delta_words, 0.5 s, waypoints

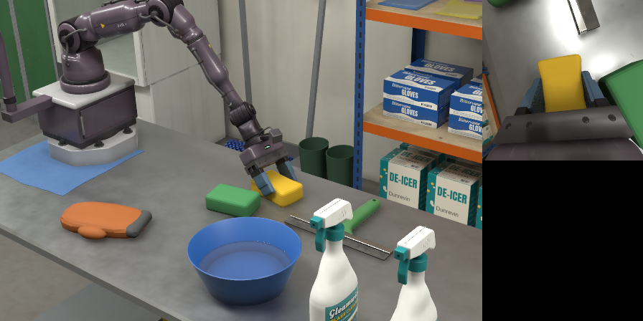R 43 892 1624, 42 77 -48, -75 0 -66, 60. Camera 926, -2 45 89, 100 5 0

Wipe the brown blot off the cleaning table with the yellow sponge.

R left 1 up 8 away 1 tipaway 0 open 34
